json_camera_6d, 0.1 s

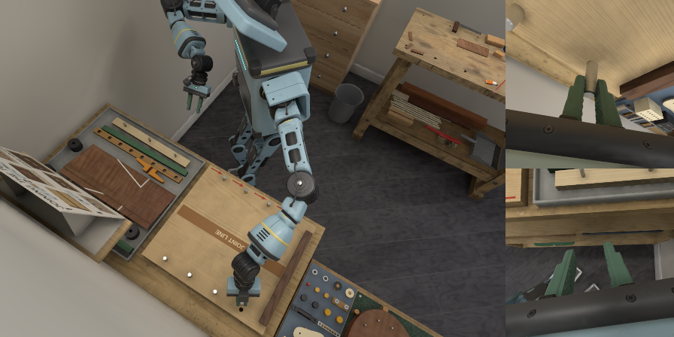R -271 -272 1387, -27 84 47, -93 -35 9, 36. L -39 476 1079, -8 80 59, 100 5 7, 15. Base. Camera 1267, 9 -47 -88
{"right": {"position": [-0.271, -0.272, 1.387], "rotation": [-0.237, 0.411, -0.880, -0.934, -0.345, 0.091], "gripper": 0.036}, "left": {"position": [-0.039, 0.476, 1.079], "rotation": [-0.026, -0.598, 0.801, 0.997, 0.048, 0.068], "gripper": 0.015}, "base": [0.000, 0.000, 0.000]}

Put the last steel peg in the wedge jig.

{"right": {"position": [-0.271, -0.272, 1.387], "rotation": [-0.239, 0.412, -0.879, -0.934, -0.346, 0.092], "gripper": 0.036}, "left": {"position": [-0.040, 0.487, 1.081], "rotation": [-0.026, -0.598, 0.801, 0.997, 0.048, 0.068], "gripper": 0.000}, "base": [0.000, 0.000, 0.000]}
